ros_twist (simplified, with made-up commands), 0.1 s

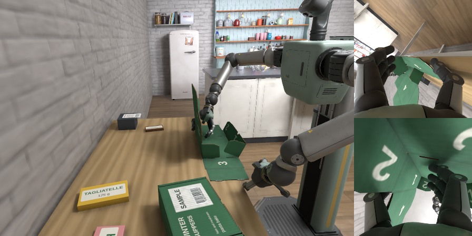R 565 -99 49, 39 73 -57, -91 20 -36, 66, tips 0 -43 145, 23 41 147, 0 41 146, -23 41 146. L 413 314 23, -2 -80 -60, 79 36 -49, 78, tips 0 49 145, 23 -47 147, 0 -47 147, -23 -48 147. Base. Camera 734 1044 541, -3 -94 -34, -100 4 -3

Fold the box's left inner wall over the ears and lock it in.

right_twist: {linear: {x: 0.000, y: 0.000, z: 0.000}, angular: {x: 0.00, y: 0.00, z: 0.00}}
right_gripper: {position: 0.065}
right_thumb: {thumb_x: 0.000, thumb_y: 0.000, thumb_z: 0.000}
right_index: {index_x: 0.000, index_y: 0.000, index_z: 0.000}
right_middle: {middle_x: 0.000, middle_y: 0.000, middle_z: 0.000}
right_ring: {ring_x: 0.000, ring_y: 0.000, ring_z: 0.000}
left_twist: {linear: {x: -0.007, y: -0.111, z: 0.006}, angular: {x: 0.00, y: 0.00, z: 0.00}}
left_gripper: {position: 0.079}
left_thumb: {thumb_x: 0.000, thumb_y: 0.000, thumb_z: 0.000}
left_index: {index_x: 0.000, index_y: 0.000, index_z: 0.000}
left_middle: {middle_x: 0.000, middle_y: 0.000, middle_z: 0.000}
left_ring: {ring_x: 0.000, ring_y: 0.000, ring_z: 0.000}
cmd_vel: {linear: {x: 0.000, y: 0.000}, angular: {z: 0.00}}
